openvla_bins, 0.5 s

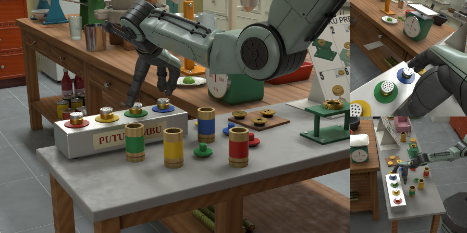R -66 -55 1467, -22 84 49, 61 -27 75, 115, tips 20 -13 147, 31 125 149, 8 126 150, -13 48 80. Camera 520, -2 -95 -30

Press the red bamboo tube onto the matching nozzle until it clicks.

157 134 103 133 141 137 196 128 142 129 128 115 129 128 117 128 128 128 128
